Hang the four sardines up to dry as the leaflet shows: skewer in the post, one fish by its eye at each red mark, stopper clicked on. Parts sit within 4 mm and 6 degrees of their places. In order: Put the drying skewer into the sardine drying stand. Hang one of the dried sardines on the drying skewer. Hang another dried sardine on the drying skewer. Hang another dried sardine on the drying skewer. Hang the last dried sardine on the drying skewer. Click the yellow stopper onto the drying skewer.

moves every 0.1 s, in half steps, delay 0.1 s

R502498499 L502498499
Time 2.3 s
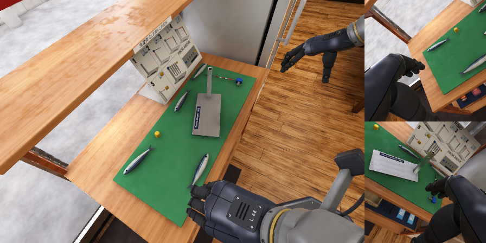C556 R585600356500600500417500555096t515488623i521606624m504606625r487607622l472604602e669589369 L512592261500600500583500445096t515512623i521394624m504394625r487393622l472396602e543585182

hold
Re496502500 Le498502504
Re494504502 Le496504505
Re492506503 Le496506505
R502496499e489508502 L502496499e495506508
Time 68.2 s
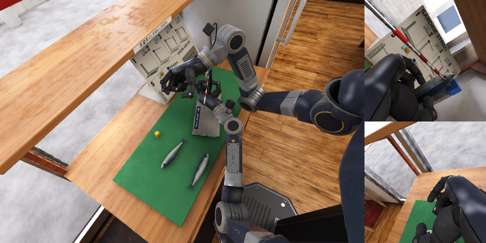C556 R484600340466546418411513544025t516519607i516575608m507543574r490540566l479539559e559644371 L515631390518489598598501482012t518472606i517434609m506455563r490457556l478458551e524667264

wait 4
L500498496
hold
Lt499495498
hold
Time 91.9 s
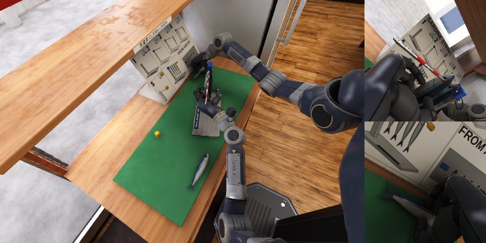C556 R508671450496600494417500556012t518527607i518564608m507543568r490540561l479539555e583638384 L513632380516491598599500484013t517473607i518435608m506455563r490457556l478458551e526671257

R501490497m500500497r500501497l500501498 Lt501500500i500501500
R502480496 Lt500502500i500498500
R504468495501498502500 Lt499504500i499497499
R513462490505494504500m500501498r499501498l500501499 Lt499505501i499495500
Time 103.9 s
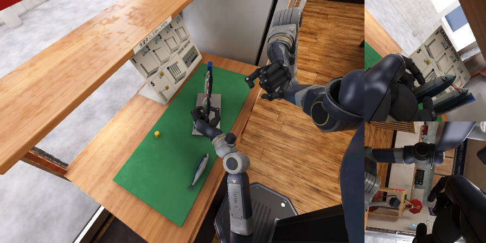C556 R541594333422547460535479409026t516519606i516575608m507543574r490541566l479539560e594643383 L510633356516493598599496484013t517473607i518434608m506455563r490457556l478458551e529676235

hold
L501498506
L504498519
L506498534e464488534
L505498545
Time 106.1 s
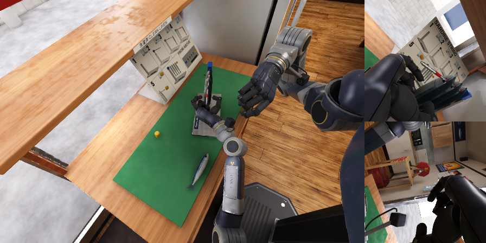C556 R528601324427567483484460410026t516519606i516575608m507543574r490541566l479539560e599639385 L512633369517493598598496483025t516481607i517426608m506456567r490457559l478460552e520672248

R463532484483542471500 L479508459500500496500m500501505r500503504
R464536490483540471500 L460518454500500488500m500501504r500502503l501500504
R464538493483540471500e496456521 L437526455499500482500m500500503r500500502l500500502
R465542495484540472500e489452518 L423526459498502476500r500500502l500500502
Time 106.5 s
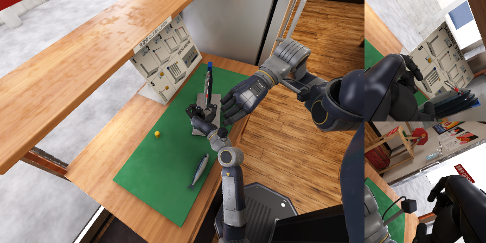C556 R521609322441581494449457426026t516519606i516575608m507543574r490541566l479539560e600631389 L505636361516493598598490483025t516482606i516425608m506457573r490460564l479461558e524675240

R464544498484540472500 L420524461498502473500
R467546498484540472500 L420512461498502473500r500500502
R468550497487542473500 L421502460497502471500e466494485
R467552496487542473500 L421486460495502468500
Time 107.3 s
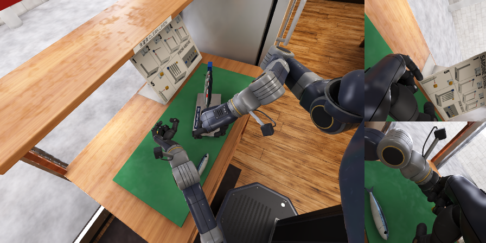C556 R507633321478598500404479483026t516519606i516575608m507543574r490541566l479539560e580615392 L469633344515490598583447482026t516482606i516425608m506456574r490460566l479461560e512672232

R478558474489546481500 L474464478500502484500
R480556465490548483500e406500457 L487480489499500491500
R482554460492548486500e407500450
R482552457494546490500e412514440
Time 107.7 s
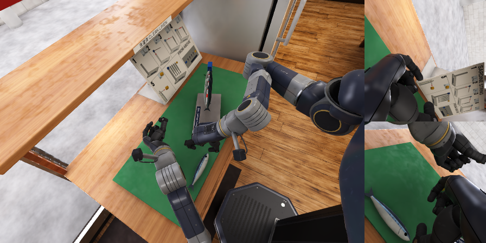C556 R502646315492600497402492519026t516519606i516575608m507543574r490541566l479539560e560615385 L464626340514490598577438482026t516482606i516425608m506456574r490460566l479461560e503667232

R487546457493544492500e425522437
R492534466494534494500
R496522477498520497500
R500510488499510498500
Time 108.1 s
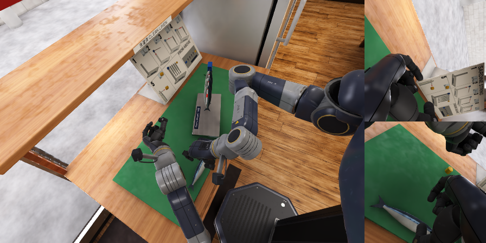C556 R499655307496600494411499546026t516519606i516575608m507543574r490541566l479539560e544618373 L464627340514490598577438482026t516482606i516425608m506456574r490460566l479461560e503667232

hold
hold
hold
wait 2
R501498502
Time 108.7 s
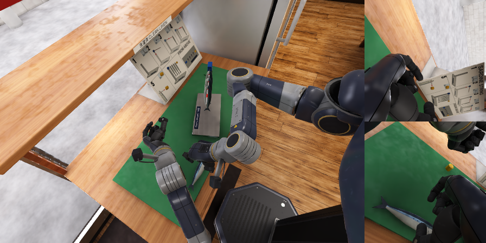C556 R499656306497600494413500549026t516519606i516575608m507543574r490541566l479539560e542619370 L464627340514490598577438482026t516482606i516425608m506456574r490460566l479461560e503667232

hold
hold
hold
R502508499
R502522499
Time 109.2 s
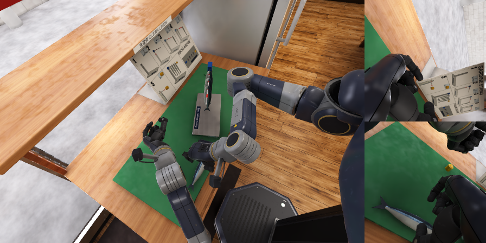C556 R499655306497600494413500549026t516519606i516575608m507543574r490541566l479539560e543619370 L464627340514490598577438482026t516482606i516425608m506456574r490460566l479461560e503667232

R504536500
R504546500500498500500
R503548501e514516508
R503542501
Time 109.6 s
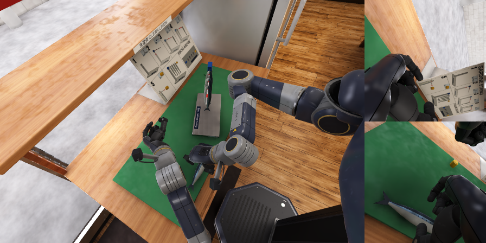C556 R500663306497600494412500548026t516519606i516575608m507543574r490541566l479539560e544623371 L464627340514490598577438482026t516482606i516425608m506456574r490460566l479461560e503667232

R502534499
R502526499
R502518499
R503510501
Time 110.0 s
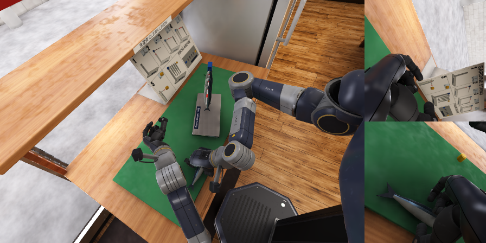C556 R500671306497600494412500548026t516519606i516575608m507543574r490541566l479539560e546626371 L464627340514490598577438482026t516482606i516425608m506456574r490460566l479461560e503667232

R503504501
R502500499
R502500499
Ri500499500
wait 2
R502496499t501505500i501495500
R502494499
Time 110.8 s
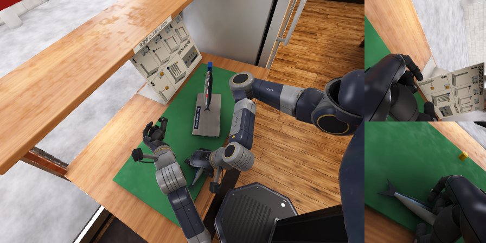C556 R500673306497600494412500548026t516519606i516575608m507543574r490541566l479539560e547627371 L464627340514490598577438482026t516482606i516425608m506456574r490460566l479461560e503667232

R502494499i501495500
R502494499i500495500
Ri500495500
Rt500502500i500495500
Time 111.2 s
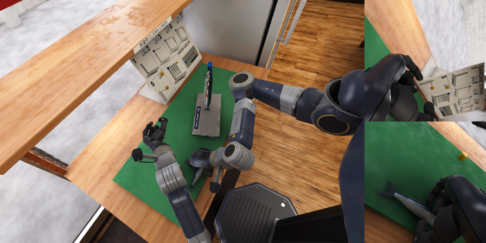C556 R500672306497600494412500548018t517524606i517569608m507543574r490541566l479539560e547627371 L464627340514490598577438482026t516482606i516425608m506456574r490460566l479461560e503667232

R502498499t500503500i501495500
Rt500504500i500501500
Rt501504500i500502500
Rt500500499i500498499
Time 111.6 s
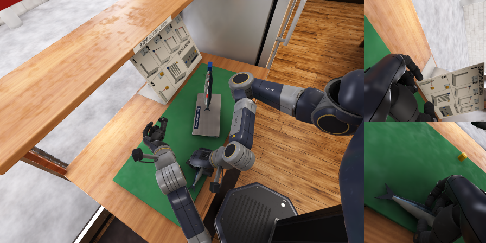C556 R500671306497600494412500548013t517526607i518564608m507543574r490541566l479539560e546627371 L464627340514490598577438482026t516482606i516425608m506456574r490460566l479461560e503667232

Rt500502498i501494498m500500499r500500498l500500498
Rt500504498i501492497m500500497r500500497l501500497
hold
Rm500500497r500500497l501501497
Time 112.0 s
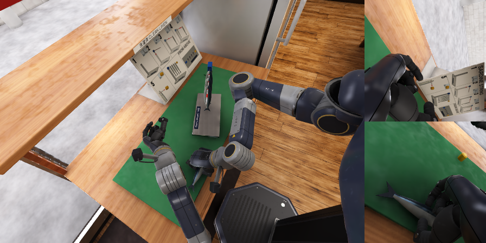C556 R500671306497600494412500548012t518527606i518565608m507543573r490541564l479539558e546627371 L464627340514490598577438482026t516482606i516425608m506456574r490460566l479461560e503667232

R502498499m500500497r500500497
R502492499m500500497l500500498
R502486499m500500497r500500497l500500498
R502476499
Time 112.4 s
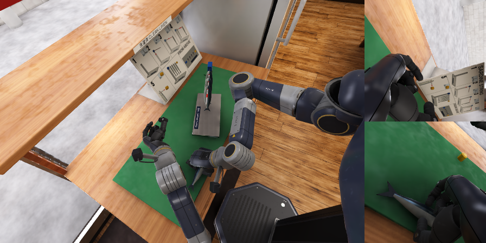C556 R500671306497600494412500548012t518527607i518565608m507544569r490541561l479540555e546626371 L464627340514490598577438482026t516482606i516425608m506456574r490460566l479461560e503667232

R501468502499498503500m500500497r500501497l500501498e500482507
R502464508499490510500e516480523
R502466515497480518500e540482542
R500468521494472526500m500501498r499501498l500501498 L504500500
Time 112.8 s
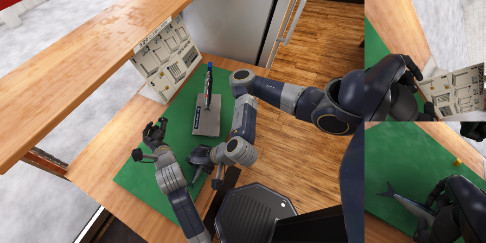C556 R500665307494600493411497545012t518527607i518565608m507544565r490541558l479541553e547623373 L464627340514489598577438482026t516482606i516425608m506456574r490460566l479461560e503667232

R502468524496466533500 L506500499500502500500
R504464519497464539500 L508502491503510498500e498498485
R503462512498462540500 L512504481504518495500
R504460507498462540500 L520506470505524493500
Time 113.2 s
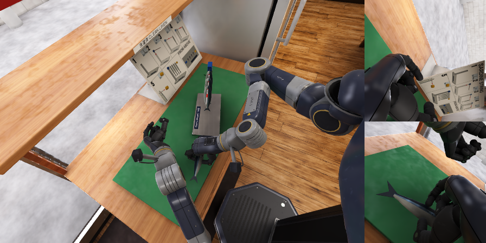C556 R499657311473595487406476523013t518527607i518565608m507545564r490542556l478542551e565622386 L465627339518489598576438479026t516482606i516425608m506456574r490460566l479461560e503667231

R506456503498464540500e612502526 L526506464507532492500
R508454498498466540500e603504515 L531506457506538487500
R508456493499466542500e593514502 L535504452503540482500
R509454492499466542500e588524493 L540500449500542479500
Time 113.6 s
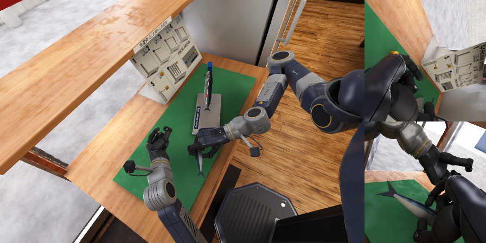C556 R499647312450583475415448498013t518527607i518565608m507545563r490542556l478542551e589622392 L471628332538482591564434461026t516482606i516425608m506456574r490460566l479461560e505668225

R511454491501466541500 L544496449493544476500
R511454491501466541500 L549494449488542472500
R511456491501464541500 L550492450486538469500
R515456494501464541500 L554490453482534464500
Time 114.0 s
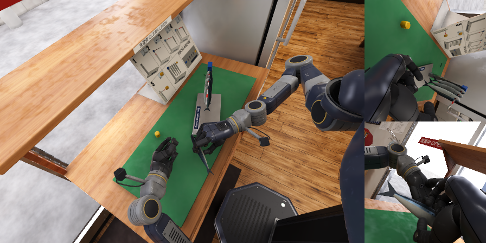C556 R500637310434565461438424477013t518527607i518565608m507545563r490542556l478542551e606628389 L481628320560476576535422448026t516482606i516425608m506456574r490460566l479461560e503667221

R516458495501466541500 L556488456479530464500
R515462498502466540500 L552488463481524467500
R515468498502468536500 L545490470481518472500e495496491
R513476499500476528500 L532492484486510480500e496496493
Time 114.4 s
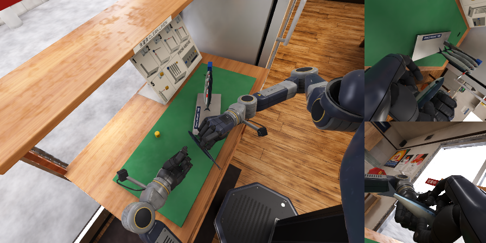C556 R503627309430544444472411464013t518527607i518565608m507545563r490542556l478542551e611637384 L493625310568468566502411455026t516482606i516425608m506456574r490460566l479461560e501665219

R509484499498484517500 L524494498494506490500e496498500
R504492500500492507500 L525492511
L525488520
R502498499 L524486521
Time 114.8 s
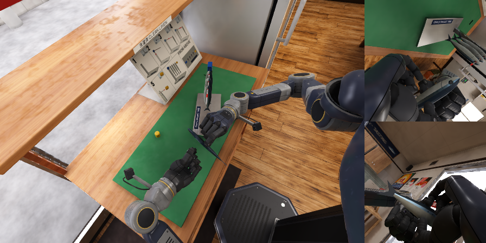C556 R505623309432535436490408461013t518527607i518565608m507545563r490542556l478542551e610641382 L499623309568466565491408461026t516482606i516425608m506456574r490460566l479461560e501665219

L523488519
L517492513
L510496506
L505498501
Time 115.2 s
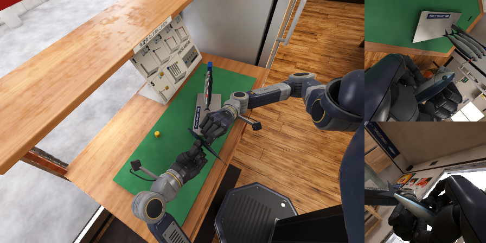C556 R505623309432535435490408461013t518527607i518565608m507545563r490542556l478542551e609641382 L503621314568466564491408461026t516482606i516425608m506456574r490460566l479461560e499665221

hold
L502498499
hold
L501498497499500498500t500496500i500504500
L501500497497500499500t501495500i501505500
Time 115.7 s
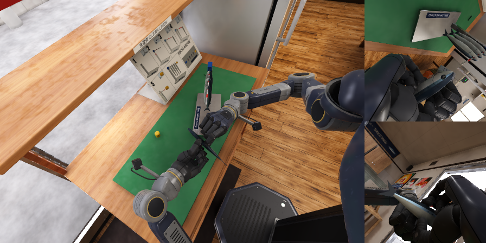C556 R505623309432535435490408461013t518527607i518565608m507545563r490542556l478542551e610641382 L504621314568466564491408461026t516482606i516425608m506456574r490460566l479461560e499665221

L499500498497500499500
Li500505500
L502500499499500498500t500499500i500505500
L502500499
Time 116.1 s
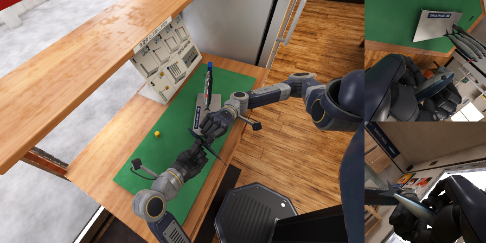C556 R505623309432535435490408461013t518527607i518565608m507545563r490542556l478542551e610641382 L503621314568466565490408462018t517477606i517430608m506456574r490460566l479461560e499664221

Lt500497500i501505500
Lt500496500i500499500
Li500499500
Lt501496500
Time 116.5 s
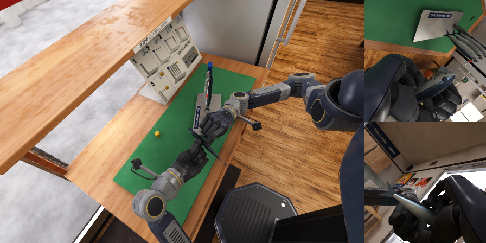C556 R505623309432535435490408461012t518527607i517565608m507545563r490542556l478542551e610641382 L504621314568466565490408463014t517474607i518434608m506456574r490460566l479461560e499664221

Lt501496500
Lt500499500
Lt500499499i500503499m500500499r500499499
Lt500497498i501506498m500500497r500500497l501500498
